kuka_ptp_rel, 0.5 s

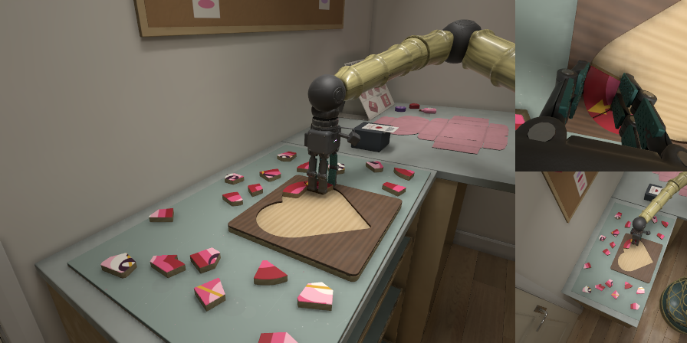R joints 117 49 64 117 104 78 -111, 655 -192 49, 0 0 -100, 12 99 0, 43. Torso joints 520. Camera 409 546 417, 47 -78 -40, -86 -50 -4

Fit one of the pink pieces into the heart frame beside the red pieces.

PTP_REL {A1 0.18, A2 0.02, A3 0.13, A4 -0.03, A5 0.27, A6 0.14, A7 -0.18}
GRIP(58.0)
